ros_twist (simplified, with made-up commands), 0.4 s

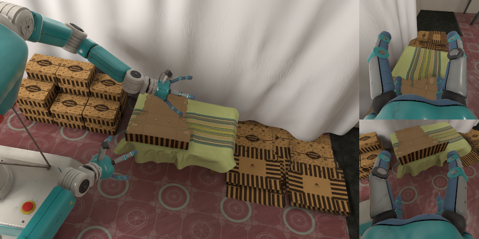R 436 135 336, 32 78 -54, 51 -62 -60, 126, tips 0 -73 123, 73 0 124, 0 72 123, -73 0 123. L 622 446 368, 92 19 -34, 38 -65 66, 126, tips 0 73 123, 73 0 123, 0 -73 123, -73 0 123. Camera 661 -401 1263, -4 63 -78, 99 15 7

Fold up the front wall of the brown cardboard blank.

finished: true
